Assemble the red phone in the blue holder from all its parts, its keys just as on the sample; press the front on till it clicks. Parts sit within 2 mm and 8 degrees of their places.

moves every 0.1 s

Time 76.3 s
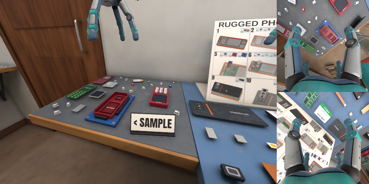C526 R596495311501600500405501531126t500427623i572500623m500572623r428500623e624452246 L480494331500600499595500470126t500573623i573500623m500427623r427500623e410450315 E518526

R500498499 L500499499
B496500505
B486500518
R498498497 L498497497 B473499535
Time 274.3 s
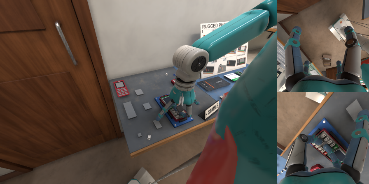C543 R539588311511599490464514592010t500488612i595500610m500511612r406500611e595502334 L396496262501600500571500571126t500573623i573500623m500427623r427500623e379460194 E455543

Ri502500498
hold
Rr497500497
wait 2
R500495503501499501500r497500497
R500490508501497501500
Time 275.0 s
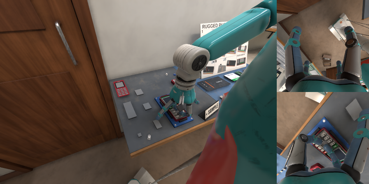C543 R539587312510599490463513592010t500488611i596500608m500511612r406500610e595501334 L396496262501600500571500571126t500573623i573500623m500427623r427500623e379460194 E455543

R499489520500493502500
R499491533500488504500t500498500m500502500
R498494545501483505500
R497497553501479506500
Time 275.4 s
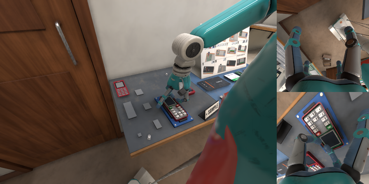C543 R538584329506600492444510582013t500487612i596500608m500513612r406500610e596493336 L396496262501600500571500571126t500573623i573500623m500427623r427500623e379460194 E455543

R496499558500478507500
R497499560500477507500
R497498559499477507500
R497498557499478506500
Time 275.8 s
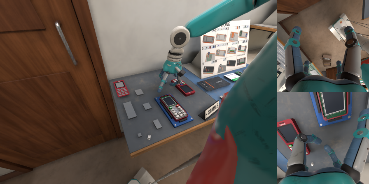C543 R536584355499600492419504559013t500486612i596500608m500513612r406500610e593489339 L396496262501600500571500571126t500573623i573500623m500427623r427500623e379460194 E455543

R497499548499481505500
R498499538498484504500
R500501524499489503500
R500502511500495502500
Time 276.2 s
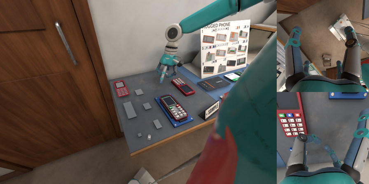C543 R536585369495599488409501541013t500486612i596500608m500513612r406500610e588492341 L396496262501600500571500571126t500573623i573500623m500427623r427500623e379460194 E455543

R500501503
hold
hold
R501504500
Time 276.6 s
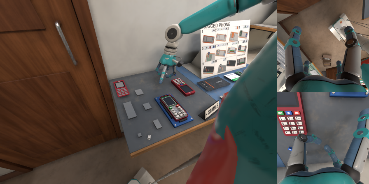C543 R535585370495599489409500541013t500486612i596500608m500513612r406500610e587493341 L396496262501600500571500571126t500573623i573500623m500427623r427500623e379460194 E455543

R501509500
R501511499
R500510499
R500507499
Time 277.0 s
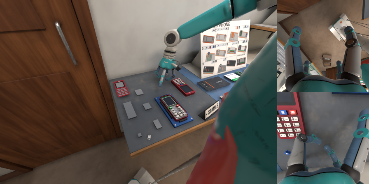C543 R535590370495599488409500541013t500486612i596500608m500513612r406500610e586496341 L396496262501600500571500571126t500573623i573500623m500427623r427500623e379460194 E455543

R501504500
R501503499r498500499
Rr498500498
R500501496
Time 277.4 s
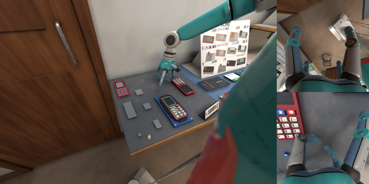C543 R536592370495599489409500541013t500486611i596500608m500513612r403500608e586497341 L396496262501600500571500571126t500573623i573500623m500427623r427500623e379460194 E455543

R500500493
R499499488
R498499484
R498499482r502500502
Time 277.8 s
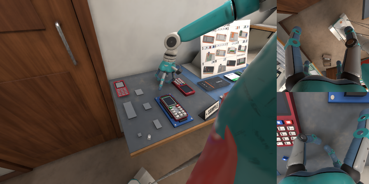C543 R535592364495599489409500541013t500486611i596500608m500513612r402500606e587497340 L396496262501600500571500571126t500573623i573500623m500427623r427500623e379460194 E455543

R498499483r503500502
R499499487r503500503
R499499491r503500503
hold
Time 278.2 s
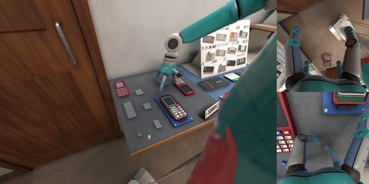C543 R534592360495599489409500541013t500486611i596500608m500513612r402500607e589496340 L396496262501600500571500571126t500573623i573500623m500427623r427500623e379460194 E455543

R500497499r504500503
R500494499500499500500r503500502
R500492500t500497500m500504500r503500502
R502490504500497500500r499500500
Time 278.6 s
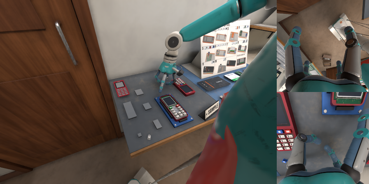C543 R534590360496599489408500540016t500485611i596500608m500514612r406500610e589495340 L396496262501600500571500571126t500573623i573500623m500427623r427500623e379460194 E455543

R505489510501493500500
R510492522504483499500r498500499
R514495534506473498500
R516497539507469499500e493496505
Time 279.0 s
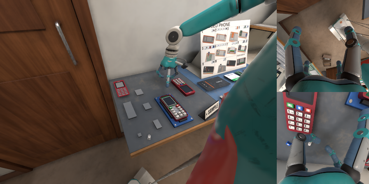C543 R539587371500600494401501510020t500484611i596500608m500517612r403500608e588493341 L396496262501600500571500571126t500573623i573500623m500427623r427500623e379460194 E455543

R516499537507470500500
R512500527505479500500
R507502514503489500500
R503501505502495500500
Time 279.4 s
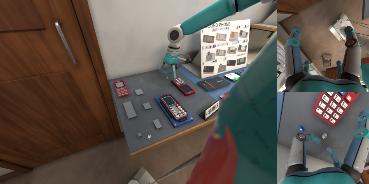C543 R543587382501600501401501483020t500484611i596500608m500517612r403500608e586492342 L396496262501600500571500571126t500573623i573500623m500427623r427500623e379460194 E455543

hold
R500499499500500500500
hold
R500500499t500504500m500496500
R501504497500499500500t500501499i500500501m500498499r501500501
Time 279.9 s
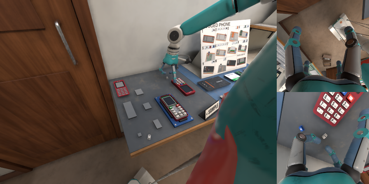C543 R543588381501600501402501483017t500485611i596500608m500516612r404500608e586492342 L396496262501600500571500571126t500573623i573500623m500427623r427500623e379460194 E455543

R502508495t500503500m500496500r501500500
R502510495500499500500t500501500m500498499
R501510497t500502500m500498500
R500507498t500500499m500498499
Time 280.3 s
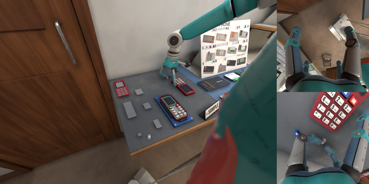C543 R544593380501600500402501481013t500487611i596500609m500513611r407500612e586495341 L396496262501600500571500571126t500573623i573500623m500427623r427500623e379460194 E455543

R500503499t500501500m500499500r497500497
Ri501500499
Rr497500497
Rt500504500m500496500r496500496
Rt500505500m500495500
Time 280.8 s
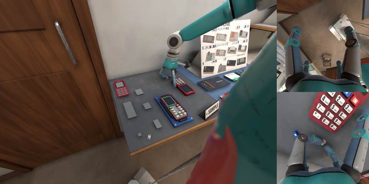C543 R544593380501600501402501481011t500488611i596500608m500512611r408500612e585496341 L396496262501600500571500571126t500573623i573500623m500427623r427500623e379460194 E455543

Rt500505500m500495500
Rt500505500m500495500
Rt500505500m500495500
Rt500501499i499500501m500498499r496500497
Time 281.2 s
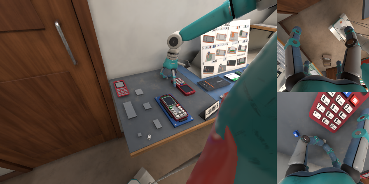C543 R544593380501600501402501481002t500493612i597500608m500508612r408500612e586496341 L396496262501600500571500571126t500573623i573500623m500427623r427500623e379460194 E455543

R500500499i498500502r497500497
Rr498500498
hold
Rr501500501
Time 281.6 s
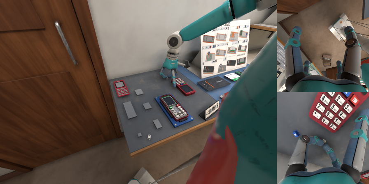C543 R543593380501600501402501481002t500492611i595500610m500508612r406500610e586496341 L396496262501600500571500571126t500573623i573500623m500427623r427500623e379460194 E455543

hold
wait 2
R501495500
R501490500
R500482499
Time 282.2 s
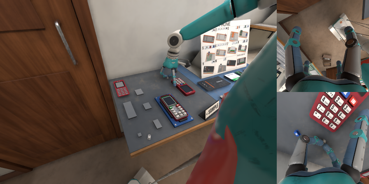C543 R544592380501600501402501481002t500492611i595500610m500508612r406500611e586495341 L396496262501600500571500571126t500573623i573500623m500427623r427500623e379460194 E455543

R500476495500502500500
R499479484501510499500
R499486470501518498500
R498493455500526497500
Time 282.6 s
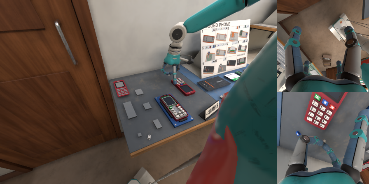C543 R543584373502600502400502496002t500492611i595500610m500508612r407500611e591488340 L396496262501600500571500571126t500573623i573500623m500427623r427500623e379460194 E455543

R497498444500533497500e513503492
R496499438500538496500
R496499434500541496500
R496499432499543496500
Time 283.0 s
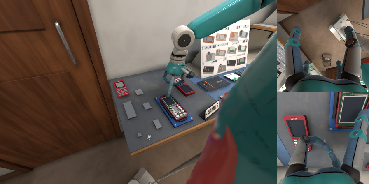C543 R541584346508600500413507548002t500492611i595500610m500508612r407500611e596490337 L396496262501600500571500571126t500573623i573500623m500427623r427500623e379460194 E455543

R496499432498543496500
R496499439498538496500
R497499447498533497500
R498501463498524498500
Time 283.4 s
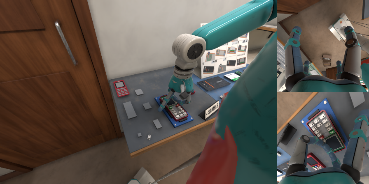C543 R539584319511599492454512588002t500492611i595500610m500508612r407500611e597499334 L396496262501600500571500571126t500573623i573500623m500427623r427500623e379460194 E455543

R499502480499513499500
R500502491499505500500
hold
hold
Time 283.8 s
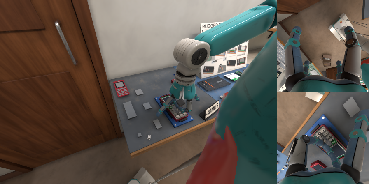C543 R539585314510599489465513593002t500492611i595500610m500508612r407500611e598502332 L396496262501600500571500571126t500573623i573500623m500427623r427500623e379460194 E455543

hold
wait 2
R500499501
hold
hold
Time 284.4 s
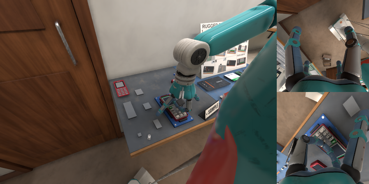C543 R539585314510599489464514592002t500492611i595500610m500508612r407500611e598502332 L396496262501600500571500571126t500573623i573500623m500427623r427500623e379460194 E455543

hold
R501502499
R501506499
R501506499
R501505499
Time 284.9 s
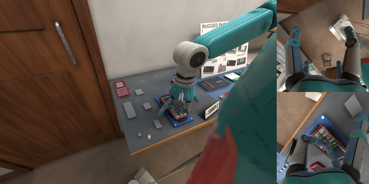C543 R539587314510599489464514592002t500492611i595500610m500508612r407500611e597503332 L396496262501600500571500571126t500573623i573500623m500427623r427500623e379460194 E455543

R501503499
R500502499
R499501499
R498500499
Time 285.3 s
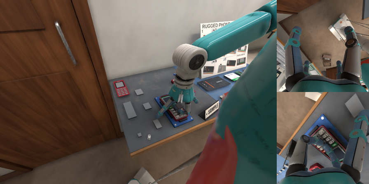C543 R539588314510599489464514592002t500492611i595500610m500508612r407500611e597504331 L396496262501600500571500571126t500573623i573500623m500427623r427500623e379460194 E455543

R498499500
R498499501t500501500
Rt500501500m500499500
Rt500499500m500501500
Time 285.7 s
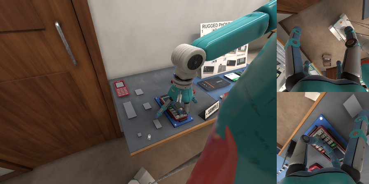C543 R538588314510599489464514592002t500492612i595500610m500508612r407500611e596504332 L396496262501600500571500571126t500573623i573500623m500427623r427500623e379460194 E455543

Rt500498500m500503500
Rt500496500m500504500
R500499500t500497500i501500499m500503500r499500499
Rr498500498
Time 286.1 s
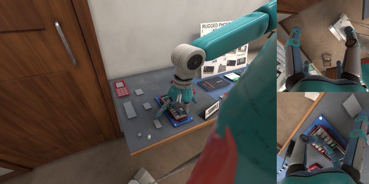C543 R538588314510599489464514592009t500489612i595500610m500511612r406500611e596504331 L396496262501600500571500571126t500573623i573500623m500427623r427500623e379460194 E455543

hold
Rr498500498
Ri502500498
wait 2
R498496497501498500500i503500497
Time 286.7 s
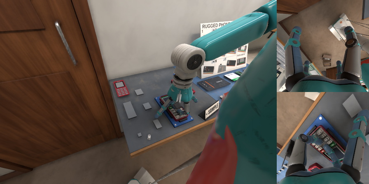C543 R538588314510599490464513592009t500489611i594500610m500511612r404500609e596504332 L396496262501600500571500571126t500573623i573500623m500427623r427500623e379460194 E455543

R493494493501493500500
R482495484502482502500
R470498475503471504500t500496500m500504500
R459499467503462505500t500495500m500505500
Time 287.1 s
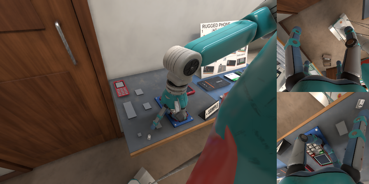C543 R530587308509599495441510580011t500488611i594500610m500512612r404500609e589511332 L396496262501600500571500571126t500573623i573500623m500427623r427500623e379460194 E455543

R454498463503457506500t500495500
R458498465502459506500e450523502
R466499471501466505500
R478501482500478503500
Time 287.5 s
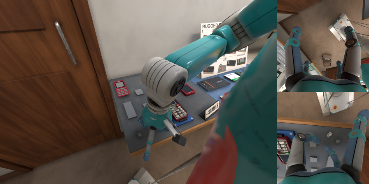C543 R511583290501600501404501529020t500483611i594500610m500516612r404500609e569517331 L397492259501600500570500571126t500573623i573500623m500427623r427500623e380456191 E455543

R489502490499489502500
R496501496499496501500
R500500499500499500500
hold
hold
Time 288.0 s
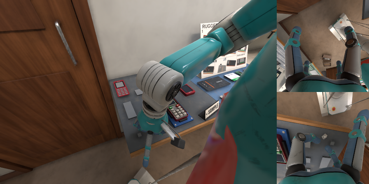C543 R508588291501600501403500523020t500483611i594500610m500516612r404500609e565523332 L396496262501600500571500571126t500573623i573500623m500427623r427500623e379460194 E455543

R500504497t500504500i502500498m500496500
R500509495t500501500i501500499m500498499r501500501
R500510496t500503500i502500498m500497500r499500500
R500509498i502500498m500498499r500500501
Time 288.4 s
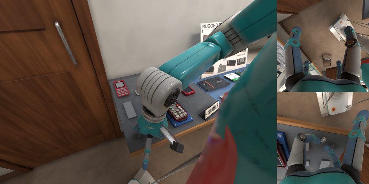C543 R508592290501600501403500523016t500485611i594500611m500514611r404500609e565525331 L396496262501600500571500571126t500573623i573500623m500427623r427500623e379460194 E455543

R500507499t500501499i502500499r502500501
R500504499t500501499i502500498m500498499r501500500
R500501499t500501500i503500497m500499500r499500499
Ri502500498
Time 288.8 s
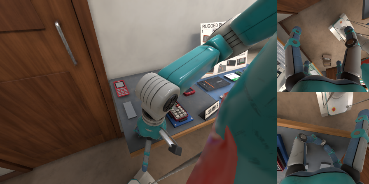C543 R508594290501600501403500523012t500487611i595500610m500512611r405500609e565526330 L396496262501600500571500571126t500573623i573500623m500427623r427500623e379460194 E455543

Rt500503500m500496500
Rt500505500m500495500
Rm500495500
Rt500505500m500495500
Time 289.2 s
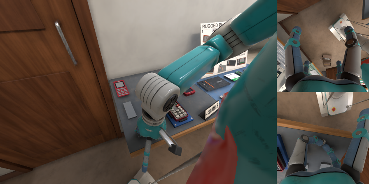C543 R508594290501600501403500523004t500491611i596500608m500508611r404500608e565526330 L396496262501600500571500571126t500573623i573500623m500427623r427500623e379460194 E455543

Rt500505500m500495500
Rt500500499m500499499r501500501
Ri499500501r502500502
Ri498500502
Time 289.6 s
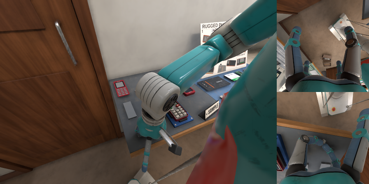C543 R508594290501600501403500523002t500492611i596500609m500507612r404500609e565526330 L396496262501600500571500571126t500573623i573500623m500427623r427500623e379460194 E455543

Rr502500502
Rt500501500i498500502
hold
hold
R500495500i500500499
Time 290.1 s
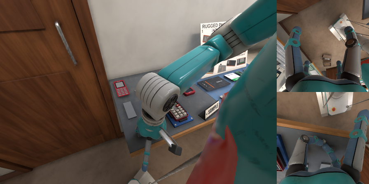C543 R508594290501600501403500523003t500492611i594500611m500508611r406500611e565526330 L396496262501600500571500571126t500573623i573500623m500427623r427500623e379460194 E455543

R500490500
R501482500
R501476500
R500479500
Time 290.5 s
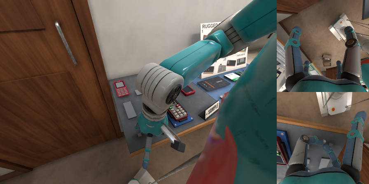C543 R508587290500600501403500523003t500492611i591500613m500508611r406500611e565524332 L396496262501600500571500571126t500573623i573500623m500427623r427500623e379460194 E455543

R501487500500499500500
R503493501500495500500
R506497504500489501500
R511499510499477502500
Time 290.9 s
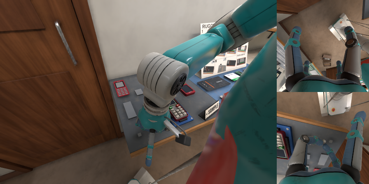C543 R509584291500600501401500515003t500492611i591500613m500508611r406500611e565521334 L396496262501600500571500571126t500573623i573500623m500427623r427500623e379460194 E455543

R517499515499466502500
R521499518499458502500
R523499520498453502500
R523499520497452502500e515459516
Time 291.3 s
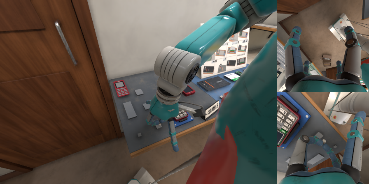C543 R518584298498600498411497455003t500492611i591500613m500508611r406500611e573507341 L396496262501600500571500571126t500573623i573500623m500427623r427500623e379460194 E455543

R523499521497452502500e512460513
R523499521497451501500
R523499520496451500500
R523498520496451500500
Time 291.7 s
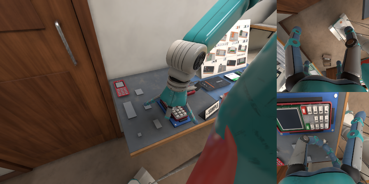C543 R528584307501600491464492407002t500492611i591500613m500508611r406500611e577490346 L396496262501600500571500571126t500573623i573500623m500427623r427500623e379460194 E455543

R522498520497453500500
R519499518498459499500
R516500515498466498500
R510501508499477499500
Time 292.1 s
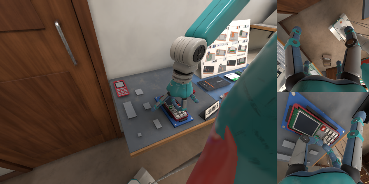C543 R536584315509599489525487404002t500492611i591500613m500508611r406500611e578482347 L396496262501600500571500571126t500573623i573500623m500427623r427500623e379460194 E455543

R505502504500489500500
R503501501500496500500
hold
hold
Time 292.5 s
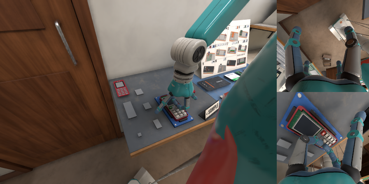C543 R538585316510599490535487407002t500492611i591500613m500508611r406500611e578481347 L396496262501600500571500571126t500573623i573500623m500427623r427500623e379460194 E455543

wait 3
R500499499
hold
Rt500501499m500499500
hold
hold
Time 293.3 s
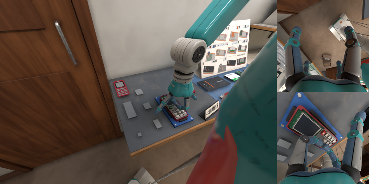C543 R538585316510599490535487407002t500492611i591500613m500508612r406500611e578482347 L396496262501600500571500571126t500573623i573500623m500427623r427500623e379460194 E455543

R500502499
R500505499
R501506499
R502505499
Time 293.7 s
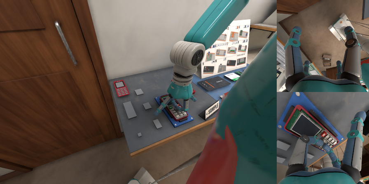C543 R538587316510599490535487407002t500492611i591500613m500508612r406500611e577483347 L396496262501600500571500571126t500573623i573500623m500427623r427500623e379460194 E455543

R502503499m500498499
R500502499
hold
R498499500
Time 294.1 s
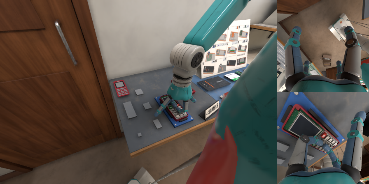C543 R538588316510599490535487407002t500492611i591500613m500508612r406500611e577484347 L396496262501600500571500571126t500573623i573500623m500427623r427500623e379460194 E455543

R497499501
Ri503500498m500499499
R499499501t500501500i501500499
Rt500499500i500500501m500501500
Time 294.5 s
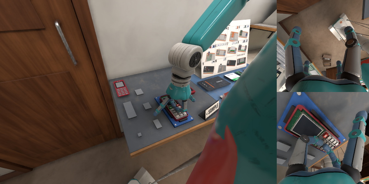C543 R537588316510599490535487407003t500492611i592500612m500508612r406500611e576484347 L396496262501600500571500571126t500573623i573500623m500427623r427500623e379460194 E455543

Rt500498500m500502500
Rt500497500m500503500
Ri502500499m500503500r499500499
Ri504500497
